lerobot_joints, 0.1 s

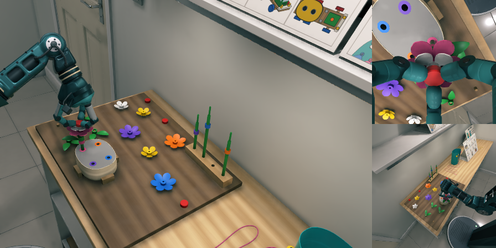R joints -10 -2 117 -37 -101 -117, 375 -10 975, -2 4 -100, -41 91 4, 18, tips 0 -17 135, 15 9 136, -15 9 136. Torso joints 839. Base. Camera 119 -850 1634, 49 62 -61, 82 -58 7
{"j1.pos": -9.7, "j2.pos": -2.1, "j3.pos": 116.8, "j4.pos": -37.1, "j5.pos": -101.2, "j6.pos": -116.6, "grip.pos": 12, "thumb_x.pos": 0.0, "thumb_y.pos": -17.1, "thumb_z.pos": 135.2, "index_x.pos": 15.1, "index_y.pos": 8.7, "index_z.pos": 135.7, "middle_x.pos": -15.4, "middle_y.pos": 8.9, "middle_z.pos": 135.5, "t1.pos": 839.1, "forward.pos": 0.0, "left.pos": 0.0, "turn_left.pos": 0.0}

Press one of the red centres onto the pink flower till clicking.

{"j1.pos": -9.6, "j2.pos": -2.2, "j3.pos": 116.7, "j4.pos": -37.0, "j5.pos": -101.1, "j6.pos": -116.6, "grip.pos": 2, "thumb_x.pos": 0.0, "thumb_y.pos": -7.1, "thumb_z.pos": 129.2, "index_x.pos": 0.1, "index_y.pos": 0.7, "index_z.pos": 124.7, "middle_x.pos": -0.4, "middle_y.pos": -0.1, "middle_z.pos": 124.5, "t1.pos": 839.0, "forward.pos": 0.0, "left.pos": 0.0, "turn_left.pos": 0.0}
